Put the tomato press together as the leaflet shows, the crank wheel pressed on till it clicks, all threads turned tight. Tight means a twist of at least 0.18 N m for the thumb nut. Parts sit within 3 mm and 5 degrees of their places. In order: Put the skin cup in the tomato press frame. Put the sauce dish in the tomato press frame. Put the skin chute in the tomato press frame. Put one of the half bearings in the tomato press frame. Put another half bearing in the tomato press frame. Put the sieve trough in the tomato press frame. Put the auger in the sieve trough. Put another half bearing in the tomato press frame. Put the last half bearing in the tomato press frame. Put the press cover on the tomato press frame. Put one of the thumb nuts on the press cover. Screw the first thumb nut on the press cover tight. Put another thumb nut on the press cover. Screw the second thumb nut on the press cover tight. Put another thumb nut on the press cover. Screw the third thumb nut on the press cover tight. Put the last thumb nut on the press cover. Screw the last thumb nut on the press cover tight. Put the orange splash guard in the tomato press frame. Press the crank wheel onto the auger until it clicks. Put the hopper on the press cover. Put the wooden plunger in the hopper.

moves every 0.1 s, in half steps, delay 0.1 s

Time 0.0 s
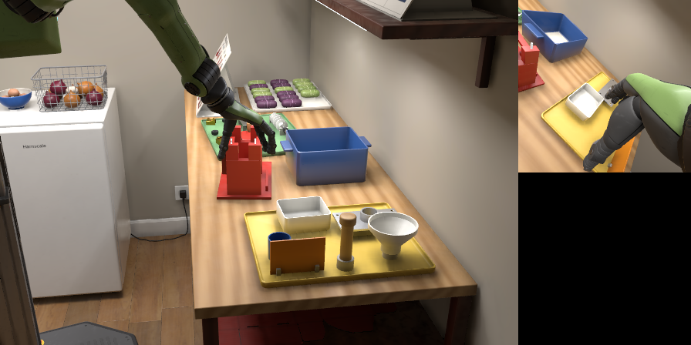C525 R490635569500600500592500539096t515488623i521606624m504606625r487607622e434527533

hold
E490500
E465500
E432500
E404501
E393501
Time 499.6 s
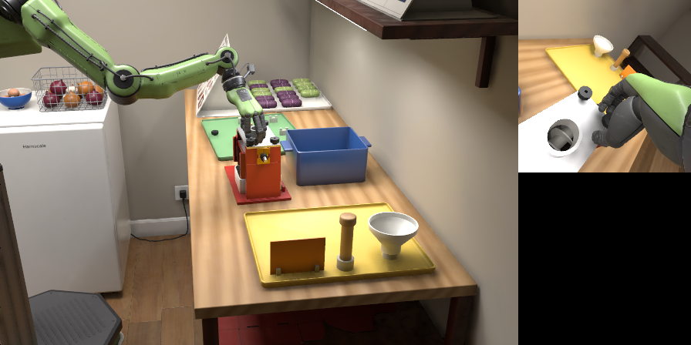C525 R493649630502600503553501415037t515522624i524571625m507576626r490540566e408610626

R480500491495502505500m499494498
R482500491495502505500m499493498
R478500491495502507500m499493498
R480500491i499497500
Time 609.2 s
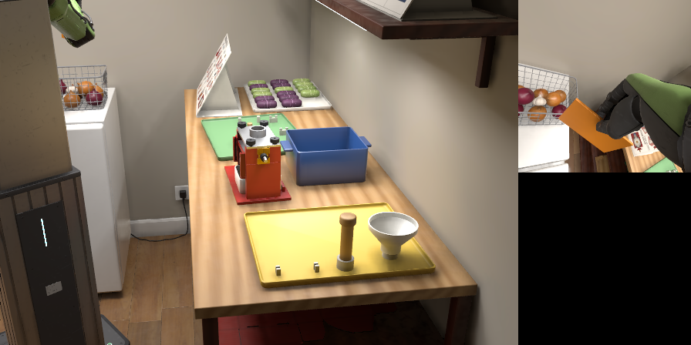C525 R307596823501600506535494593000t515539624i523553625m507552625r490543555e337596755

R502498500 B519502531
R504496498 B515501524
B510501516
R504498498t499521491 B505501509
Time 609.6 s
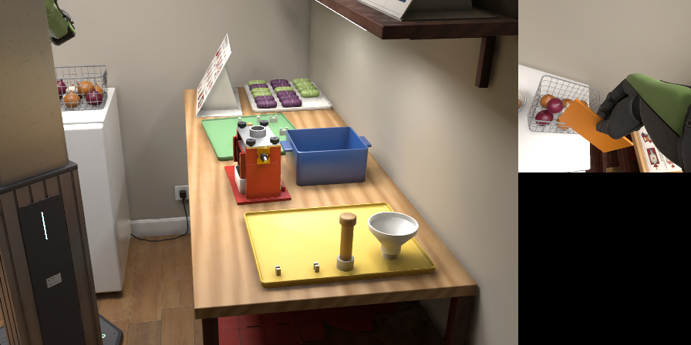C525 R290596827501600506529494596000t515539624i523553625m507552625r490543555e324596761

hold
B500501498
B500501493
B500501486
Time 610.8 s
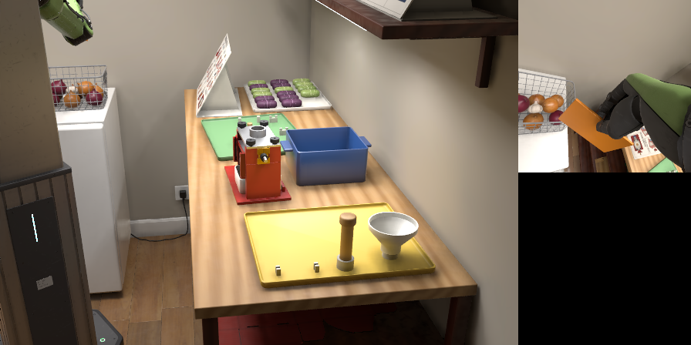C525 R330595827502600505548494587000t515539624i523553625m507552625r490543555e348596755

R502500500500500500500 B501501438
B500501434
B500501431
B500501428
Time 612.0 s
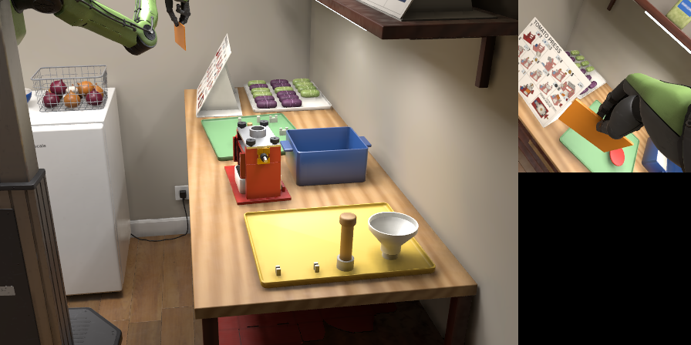C525 R440595775505600503592494538000t515539624i523553625m507552625r490543555e410596708

B501502410
B501502410
B501502411
B501502412
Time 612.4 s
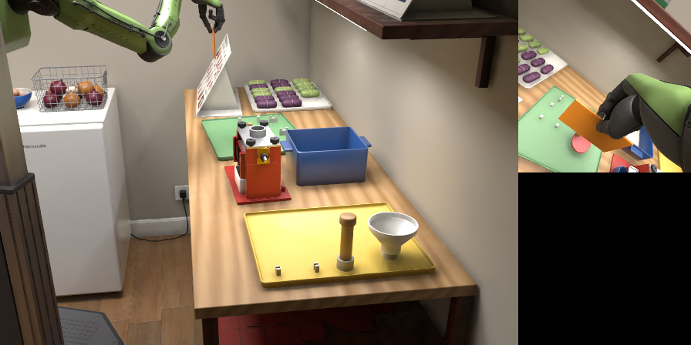C525 R467596743506600501599494516000t515539624i523553625m507552625r490543555e423596680

B501502413
B501502414
B501502416
B500502418
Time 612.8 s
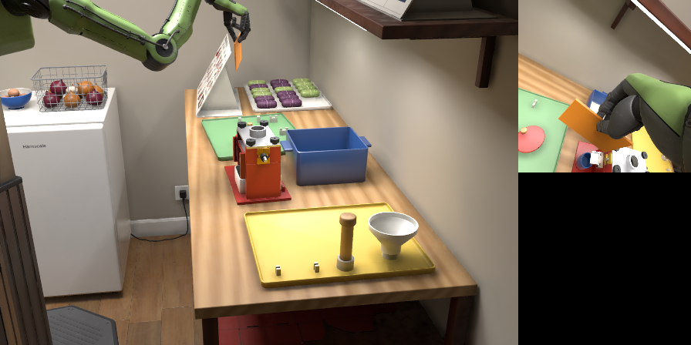C525 R486595700506600500599494491000t515539624i523553625m507552625r490543555e428596651

B500502421
B501502424
B501503428
B501503430
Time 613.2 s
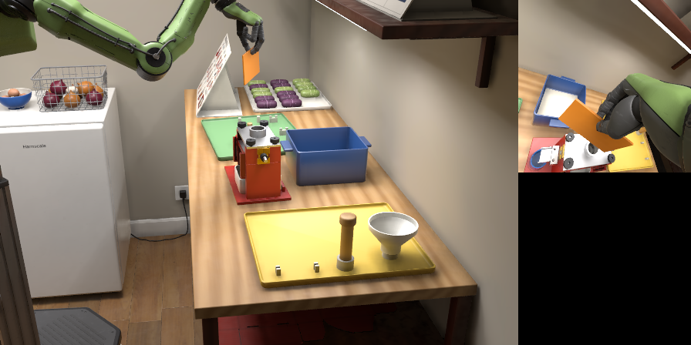C525 R494595658506600499595494468000t515539624i523553625m507552625r490543555e427596624

B501503434
B501503439
B501503442
B502503448
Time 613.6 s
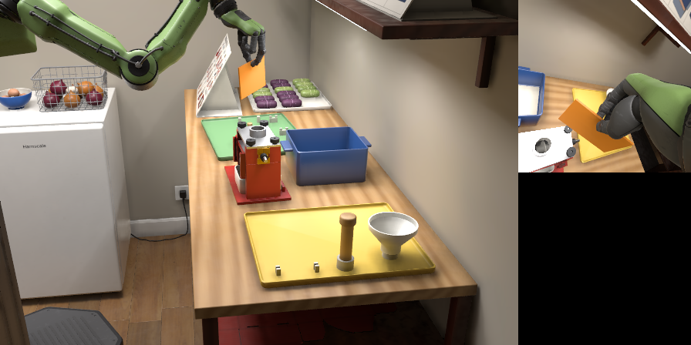C525 R494596623505600497587494451000t515539624i523553625m507552625r490543555e420596603

R498500502 B502503453
R499500504 B502503456
B502503461
B503503467
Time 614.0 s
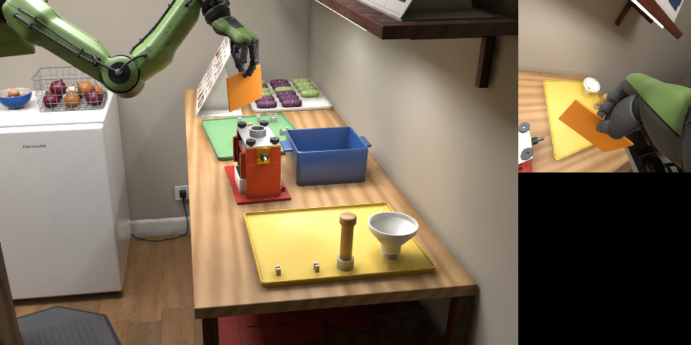C525 R488596596505600497578494438000t515539624i523553625m507552625r490543555e414596589

B503503472
B502503477
R501500504 B502503483
B502503490
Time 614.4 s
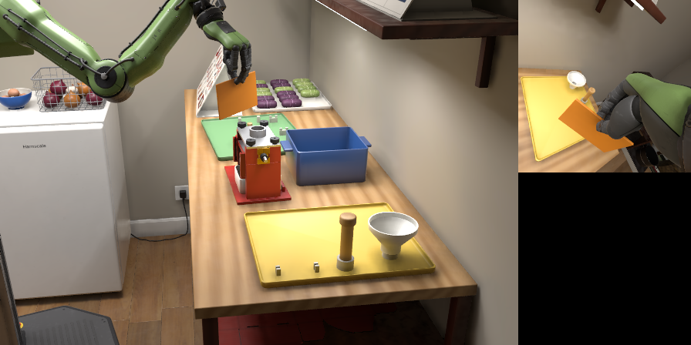C525 R485596584505600497574494433000t515539624i523553625m507552625r490543555e410596582

hold
hold
hold
hold
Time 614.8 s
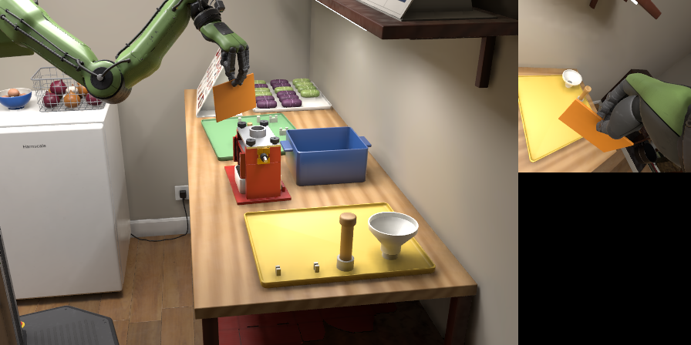C525 R485596583505600497574494433000t515539624i523553625m507552625r490543555e410596582

hold
R504516529499488503500 B500500500
R510534557499474507500
R511544574497466508500
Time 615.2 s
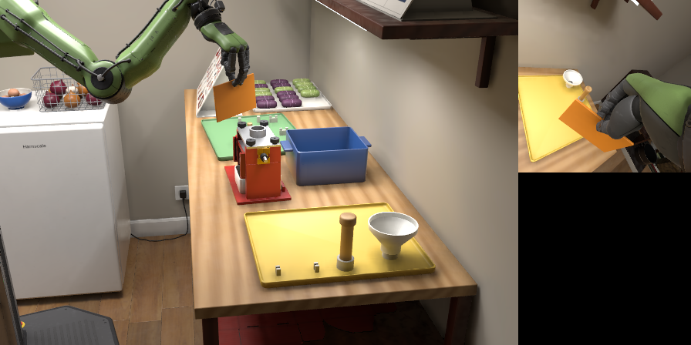C525 R485598587504600497578495437000t515539624i523553625m507552625r490543555e410598585

R511544578497464508500
R509546584499464507500
R506544583499464507500
R502542584498464505500
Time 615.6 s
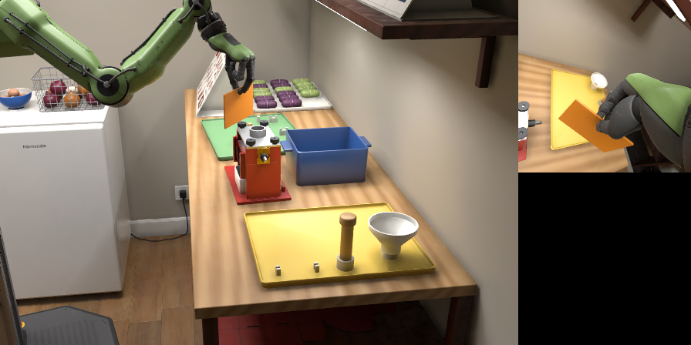C525 R487608603499600495591499459000t515539624i523553625m507552625r490543555e409604595

R500540585499464503500
R498540589499464503500
R497538591499464503500i499492497
R493536593499464503500
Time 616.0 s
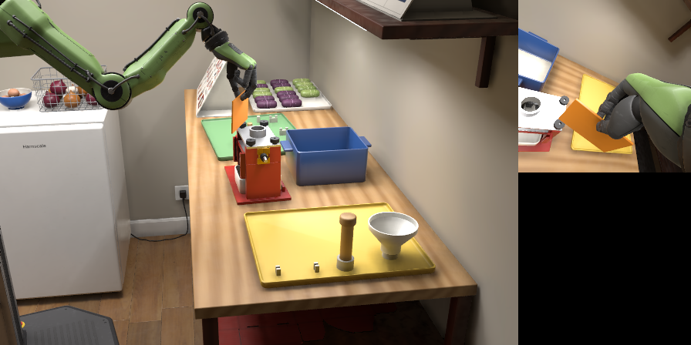C525 R487617623497600493599502488000t515539624i523553625m507552625r490543555e407609606

R489534594500462500500
R487534593499464498500
R486536587501466497500
R489548559502478499500
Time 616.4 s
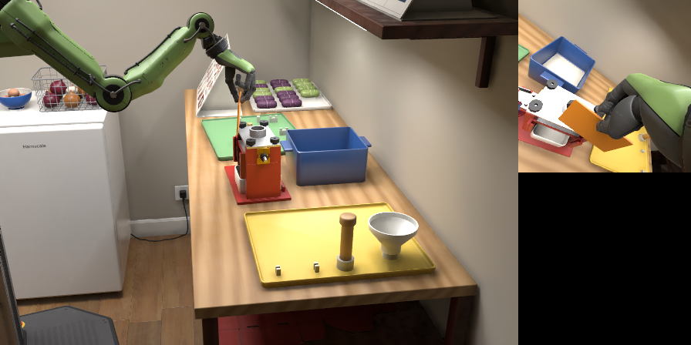C525 R485624639499600492599502512000t515539624i524553625m507552625r490543555e403613617

R494558527500490500500
R499540507
R500514500
hold
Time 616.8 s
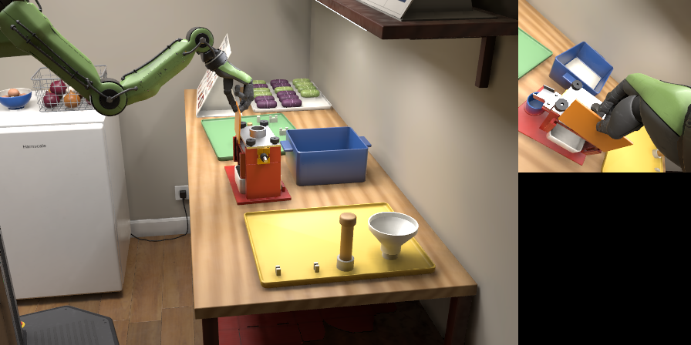C525 R484633645500600493598502519000t515539624i524553625m507552625r490543555e399616618

hold
R495508504499494494500
R493518505497488488500
R495524502498490490500
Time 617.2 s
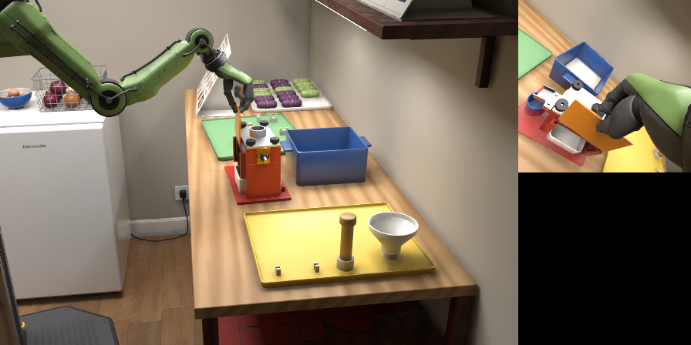C525 R483635646504600492597498523000t515539624i524553625m507552625r490543555e397618618

R498520501
R501514502
R501506502
hold
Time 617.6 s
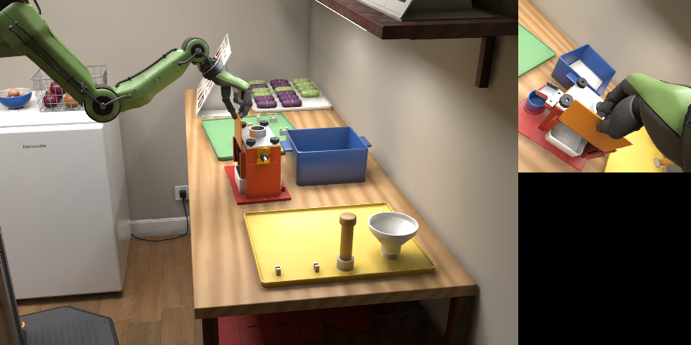C525 R483638646506599492597496525000t515539624i524553625m507552625r490543555e395619617

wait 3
R500498500
hold
R499498498
hold
hold
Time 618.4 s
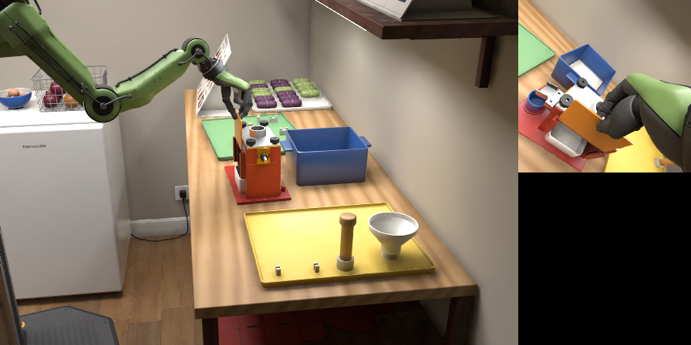C525 R483637645506599491597496525000t515539624i524553625m507552625r490543555e395619617

hold
R501502502500498500500
R503502501497498499500
R500504500
R500504500
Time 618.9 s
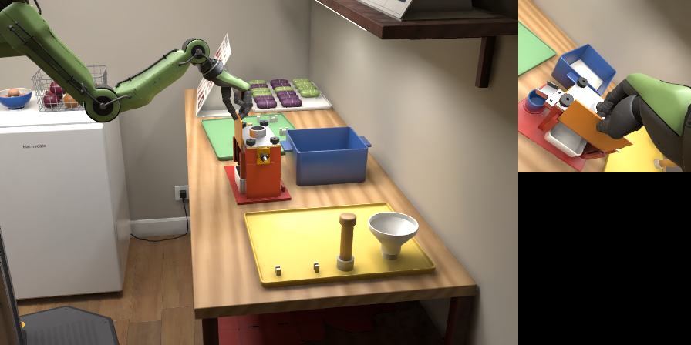C525 R483638645507599491597496526000t515539624i524553625m507552625r490543555e395619617

R500506500500500500500
R500506500
R498506501
R498506501
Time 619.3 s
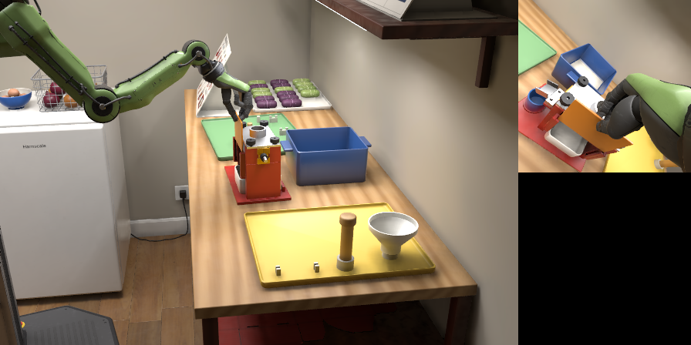C525 R484639645507599491597496526000t515539624i524553625m507552625r490543555e395620617

R500504500
R500502500
hold
hold
R500510500
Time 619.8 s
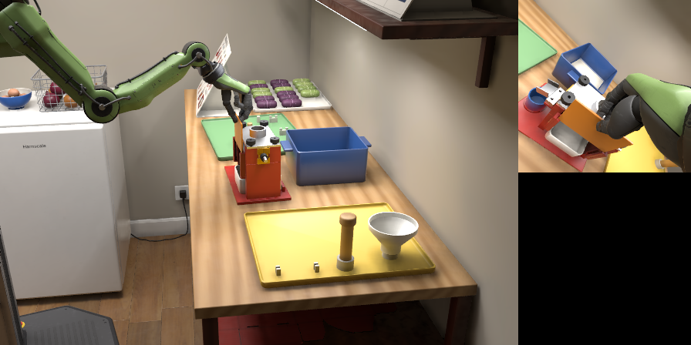C525 R484640645507599491597496526000t515539624i524553625m507552625r490543555e394620617

R500522500
R500528500
R500526500
R500524500
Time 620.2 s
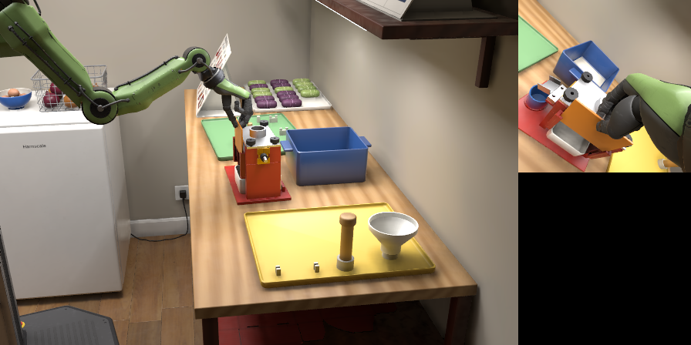C525 R484645645507599491596496526000t515539624i524553625m507552625r490543555e393621616

R498518501
R498510501
R500504500500502500500
R500500500
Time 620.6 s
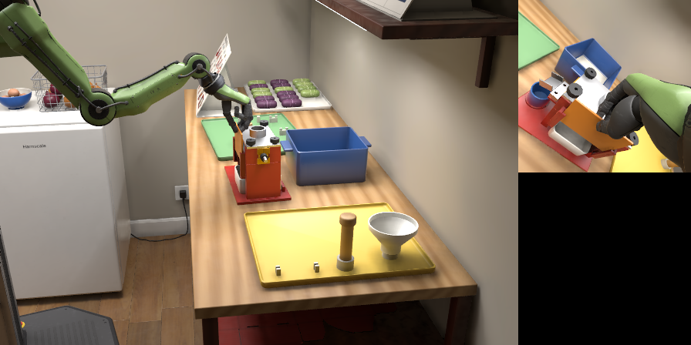C525 R483648645506599491597496526000t515539624i524553625m507552625r490543555e392621616

R500498500500500500500
R500498500501500497500
R498498501503498488500
R497498499506498478500
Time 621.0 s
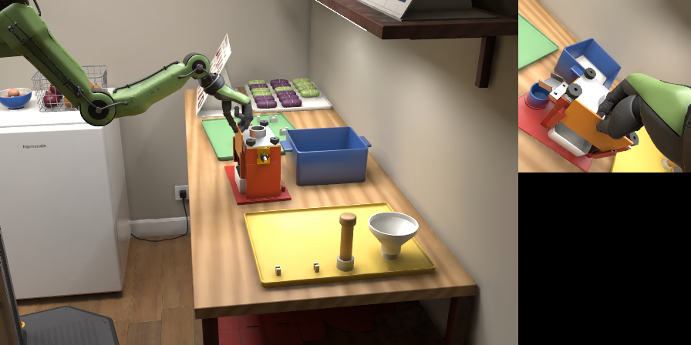C525 R484648645510599492596492526000t515539624i524553625m507552625r490543555e391622615

R496498500508496473500
R497498499509496472500t500520491
R497500499507498482500
R500500500
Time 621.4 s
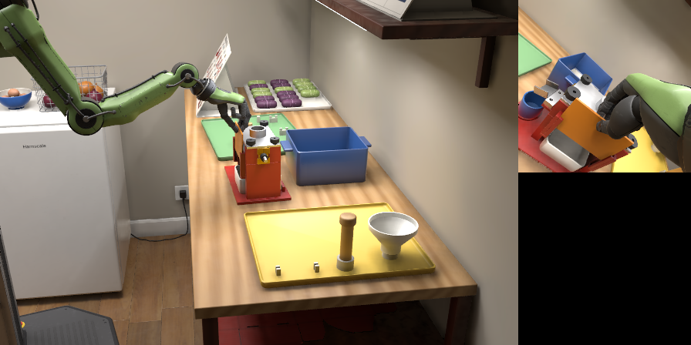C525 R483647645527596498593474527000t515539624i524554625m507552625r490543555e383627611

hold
Rt500520492i497491496m498487493
hold
hold
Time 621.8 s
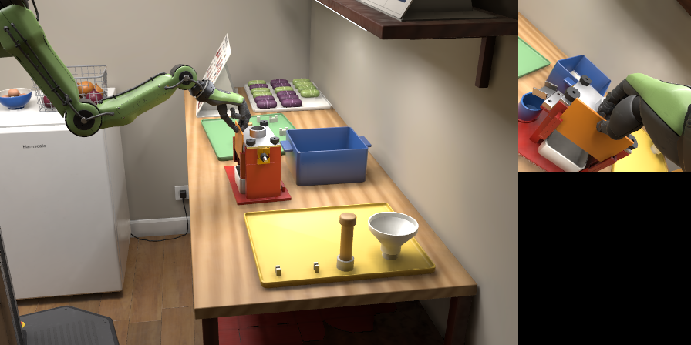C525 R484647645527596498593474527000t514539624i523554625m504552625r490543555e383627611

Rt501500500i501504500m501505500
Ri501504500m501505500
Ri501510503m501506501
Ri501510503m502510504
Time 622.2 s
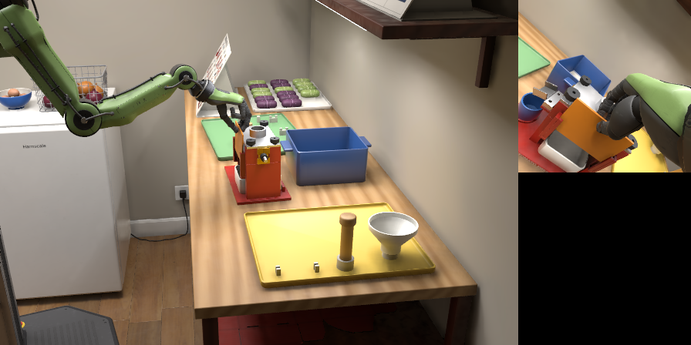C525 R484647645527596498593474527007t515538624i524561627m504558626r490543555e383627611

Ri501510502m502510503
Ri502510501m503510503
Ri502510501m503510503
Ri502510501m502510502
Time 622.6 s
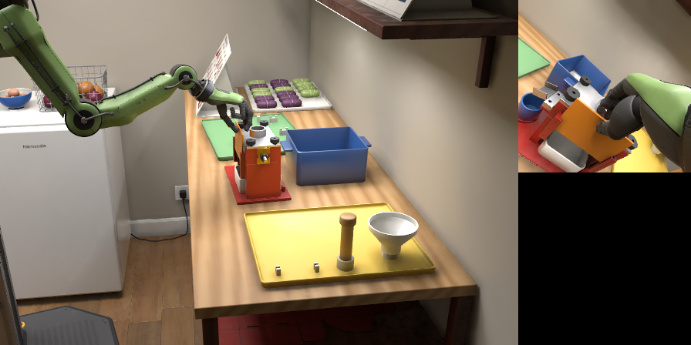C525 R484647645527596498593474527018t515538624i526574629m508569630r490543555e383627611

Ri501510500m502510502
Ri501510500m502510502
Ri501510500m503510502
Ri502510499
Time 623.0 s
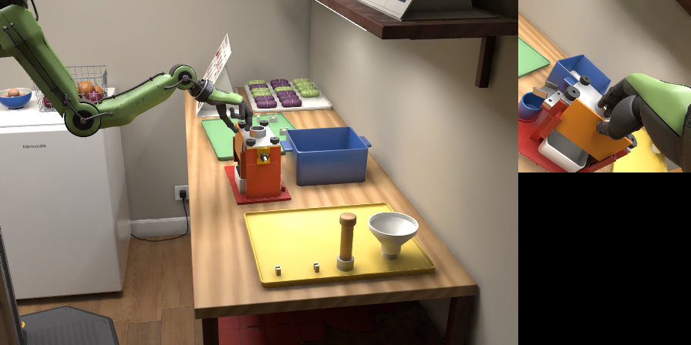C525 R483647645527596498593474527023t515539624i528583629m509571631r490543555e383627611

Ri501510499m502510502
Ri501510499m501510502
Ri499506499
Ri498505499m500511501
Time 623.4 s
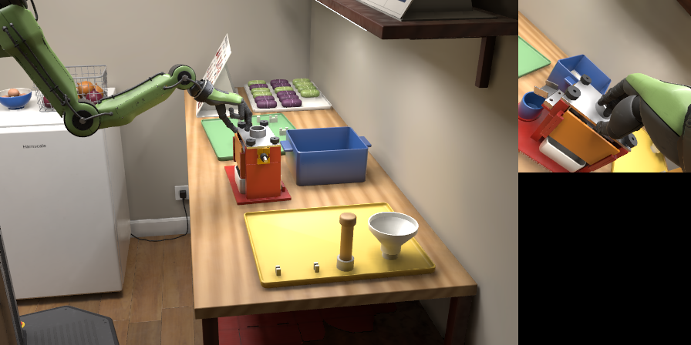C525 R483647645527596498593474527025t515539624i529586629m509572631r490543555e383627611

Ri497505499m499511501
R507502501501498497500i499505499m499511501
R504508500504496485500i501504500m499511502
R501516497508494473500i503504500m500510502
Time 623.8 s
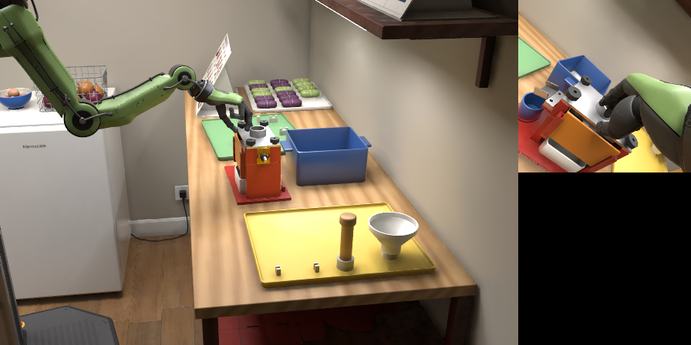C525 R483648645534594500590467528025t515539624i527588629m507570630r490543555e381628610

R498522496511494467500i505504499m501510502
R499526498513492466500i503505499m503510502
R498530501511492467500i501504499m504510501
R498532501511490467500i499505499m504510501
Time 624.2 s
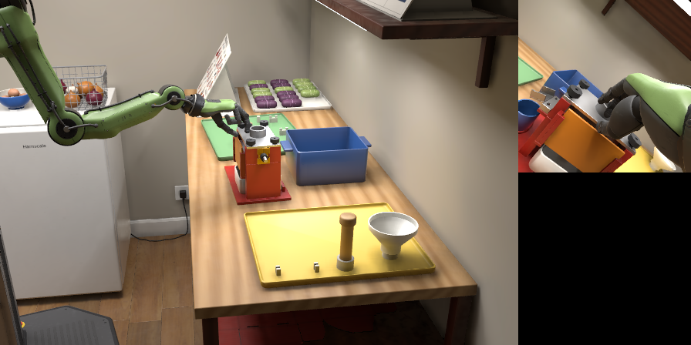C525 R483652645555583510578444529027t515539624i530591628m509572631r490543555e371632604

R496532502511490465500i499505499m504510501
R496532502510492467500i500505499m501510501
R500526500506494480500m499511501
R501510502i501505499m497511501
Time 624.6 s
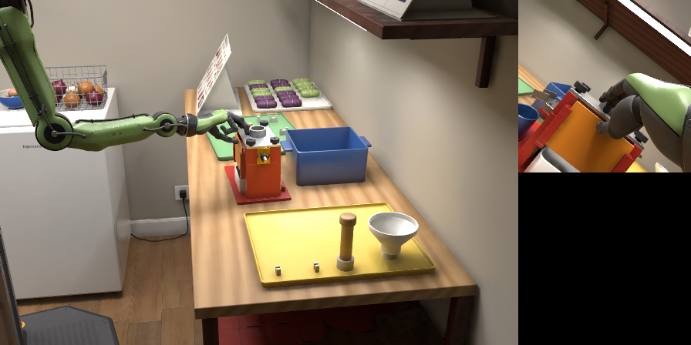C525 R482656645569571518565430529033t515539624i529593628m511580632r490543555e366634602

R493496499m497511501
R486482498i501505499m497511500
R481464495i501505499m497509500
R479454496i501505498m498506499
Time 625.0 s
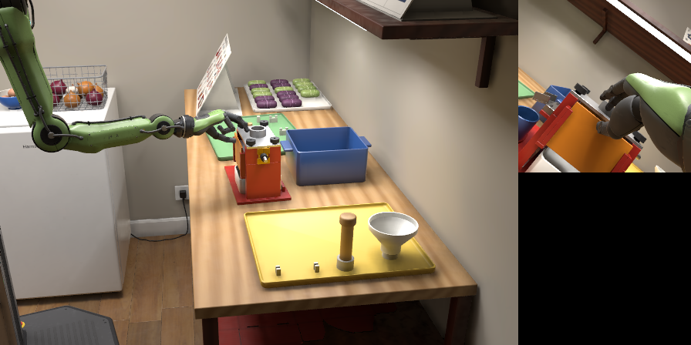C525 R479652645569570518564429529041t515539624i530599626m508591632r490543555e363634600

R481458497500500500500i498506498m499505498
R486466498i496509497m499504498
R493482499i496509497m498505498
Ri495507497m498507498
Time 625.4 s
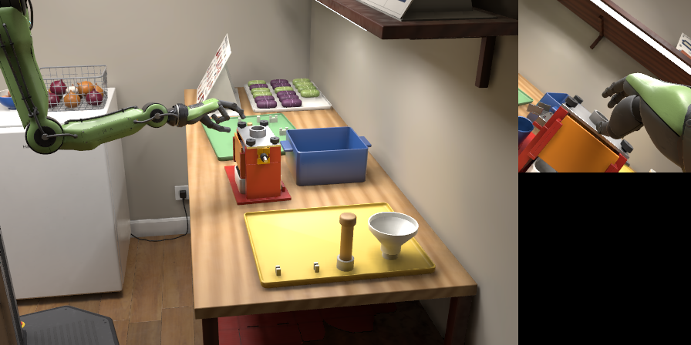C525 R476645644569570518564430530049t515539624i526609623m506597630r490543555e361634597

Ri496505498m499507498
Rm499507498
Ri498501500m499508498
R508490503499502503500i499500500m499508498
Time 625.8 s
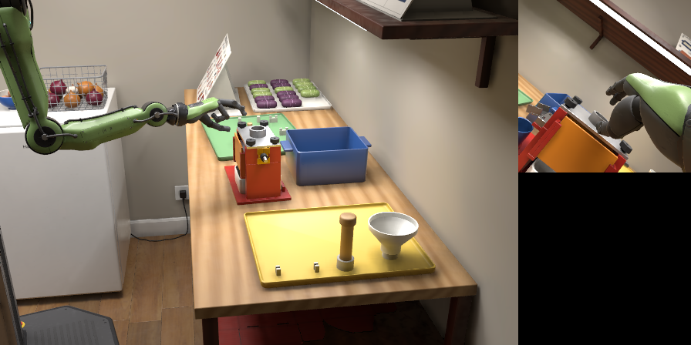C525 R476645644569570518564429530055t515539624i523613621m504605628r490543555e361634597

R520476506497504508500m500507498
R532460508496508515500m500507497
R536448508495510519500
R535438509494510522500
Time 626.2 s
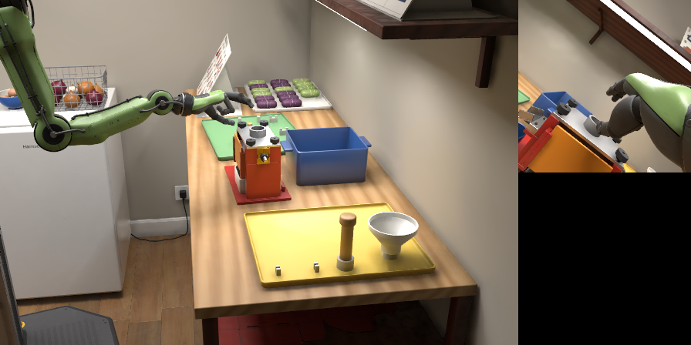C525 R482638645562577513572437528059t515539624i522613621m504614625r490543555e369632601

R529432507494510522500
R520426506494510522500
R512424503495510524500
R503428501495508524500
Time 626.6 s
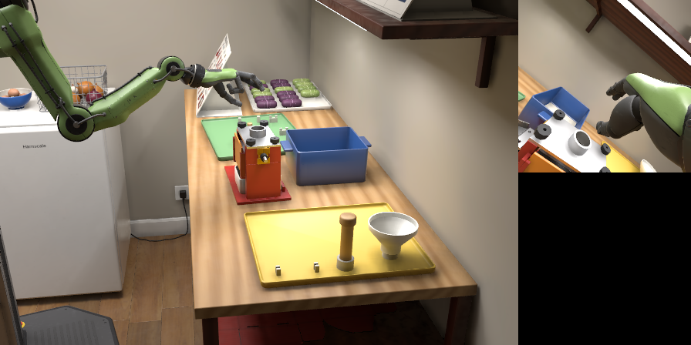C525 R486624646549587507583451524060t515539624i522613621m504615624r490543555e383627608

R496434500494508522500
R495454498496504515500
hold
hold
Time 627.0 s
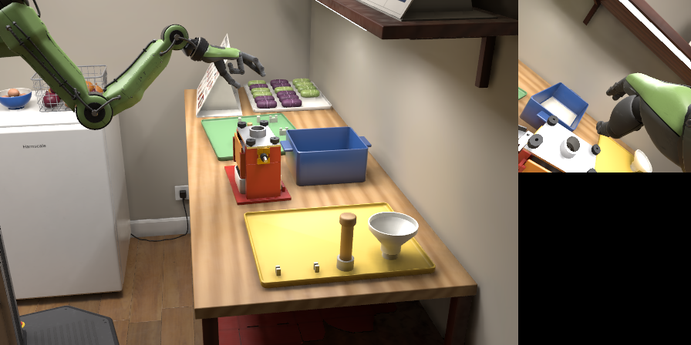C525 R485614646540592503589460523060t515539624i522613621m504615624r490543555e391622612

hold
hold
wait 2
R500502500
hold
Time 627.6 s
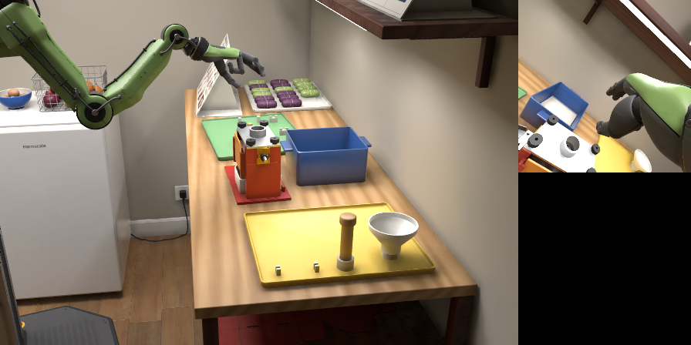C525 R485614646540592503589460523060t515539624i522613621m504615624r490543555e391622612

hold
hold
B502500505
B508500518
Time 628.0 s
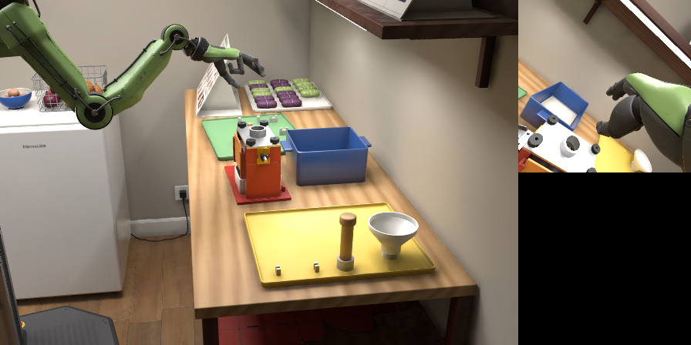C525 R485614647540592503589460523060t515539624i522613621m504615624r490543555e391622612

B516500534
R505502507 B523501549
R508504510 B528502561
B532502569
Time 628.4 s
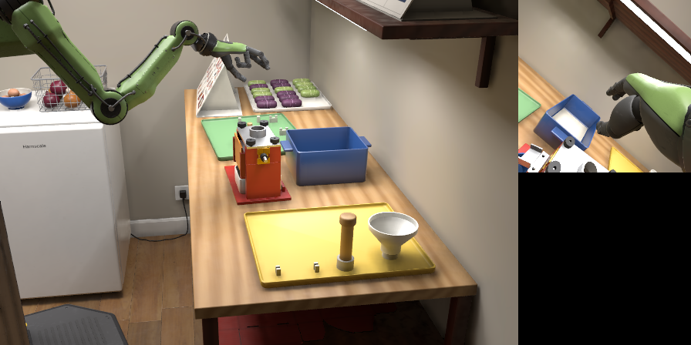C525 R491614673539592508585460535060t515539624i522613621m504615624r490543555e403622627

B534502570
B533502570
R498498500 B531502567
B527502559
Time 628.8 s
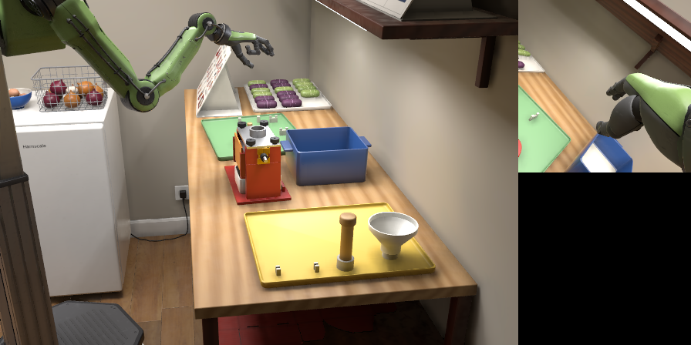C525 R494615721536592517575461553060t515539624i522613621m504615624r490543555e417622653

B522501547
B515501532
R496498494 B508500516
R498498490
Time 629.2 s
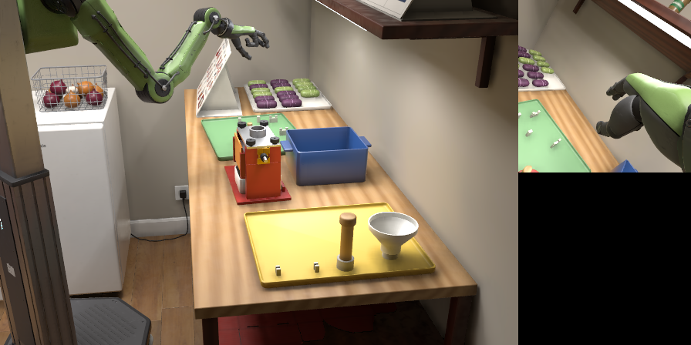C525 R492615738535592519571461559060t515539624i522613621m504615624r490543555e422622666

hold
R498498498
hold
hold
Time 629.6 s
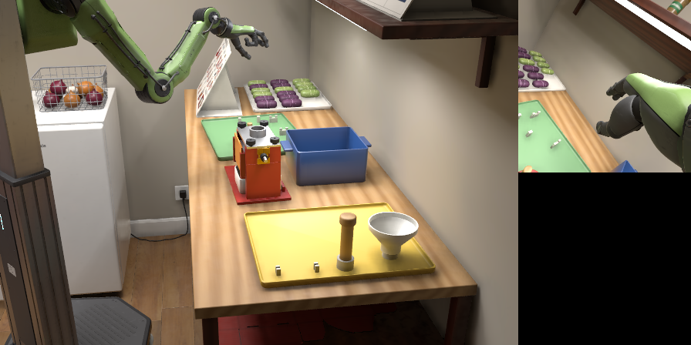C525 R492614737535592520571460559060t515539624i522613621m504615624r490543555e421622666

hold
hold
hold
hold
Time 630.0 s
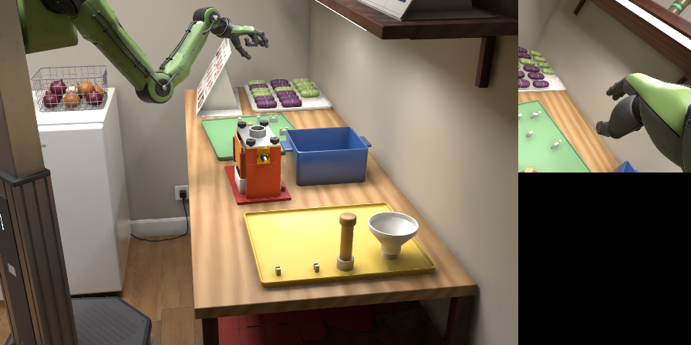C525 R492614737535592520571460559060t515539624i522613621m504615624r490543555e421622666

hold
Rt500501500
Rt500494501i500498500m500499500r500499502
Rt499478504i499496502m500497501r500492514
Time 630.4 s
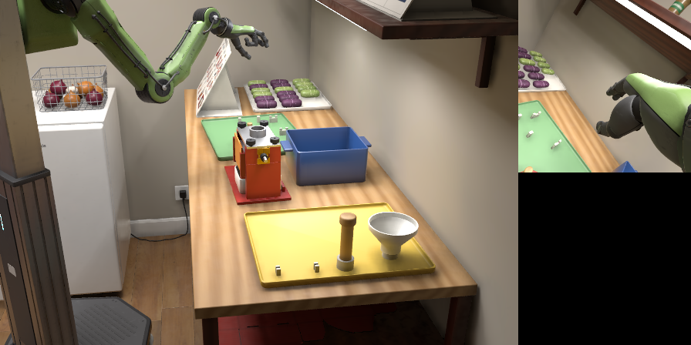C525 R492615737535592520571460559060t515539624i522612621m504615624r490543556e421622666

Rt500463502i499494502m500494501r499506549
Rt501460499i499495502m500493501r497543565
Rt500467496r498572549
Ri500501500
